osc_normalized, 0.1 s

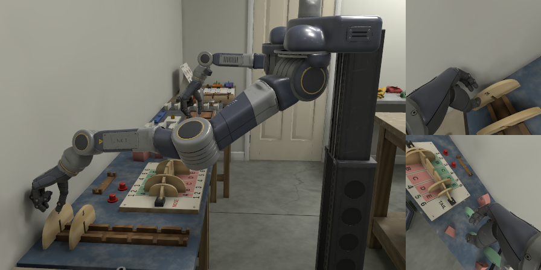R 413 -458 202, -24 -8 -97, 91 33 -26, 27, tips 15 26 125, 23 68 126, 7 68 126, -10 40 66, -21 39 60. L 739 225 84, 11 0 -99, -99 0 -11, 23, tips 15 -28 125, 24 -66 126, 6 -66 125, -10 -40 66, -21 -39 60. Base. Camera 238 1115 553, 8 -96 -27, -100 -9 -1

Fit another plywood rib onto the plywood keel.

[0.000, 0.000, 0.000, 0.000, 0.000, 0.000, 0.44, 0.000, 0.000, 0.000, 0.000, 0.000, 0.000, 0.000, 0.000, 0.000, 0.000, 0.000, 0.000, 0.000, 0.000, 0.000, 0.002, 0.002, -0.048, 0.000, 0.000, 0.000, 0.52, 0.000, 0.000, 0.000, 0.000, 0.000, 0.000, 0.000, 0.000, 0.000, 0.000, 0.000, 0.000, 0.000, 0.000, 0.000, 0.000, 0.000, 0.000]
